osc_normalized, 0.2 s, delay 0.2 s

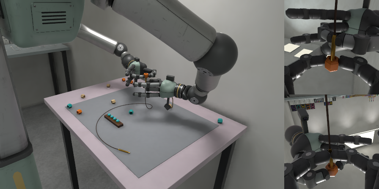R 436 -43 138, -33 94 -1, -94 -33 1, 0, tips 0 -11 129, 23 78 145, 0 6 131, -23 78 145. L 435 -52 172, -32 -95 0, 95 -32 0, 16, tips 0 19 129, 23 -89 139, 0 -14 131, -23 -89 139. Base. Camera -137 -668 487, 60 67 -43, 75 -66 2

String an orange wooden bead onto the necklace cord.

[0.000, 0.000, 0.000, 0.000, 0.000, 0.000, 1.00, 0.000, 0.000, 0.000, 0.000, 0.000, 0.000, 0.000, 0.000, 0.000, 0.000, 0.000, 0.000, 0.000, 0.001, -0.003, 0.000, 0.000, 0.000, 0.98, 0.000, 0.000, 0.000, 0.000, 0.000, 0.000, 0.000, 0.000, 0.000, 0.000, 0.000, 0.000, 0.000, 0.000, 0.000]
